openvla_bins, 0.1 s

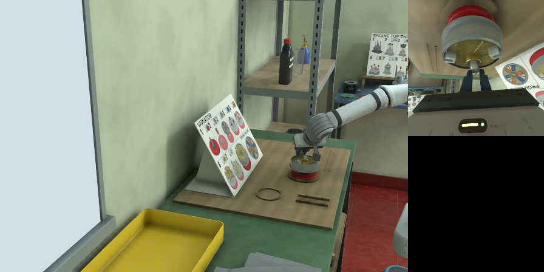R 381 60 1886, -13 43 89, -98 6 -17, 16. Base. Camera 799, 0 -94 -34

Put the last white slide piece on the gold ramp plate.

128 127 128 128 128 128 23 128 128 128
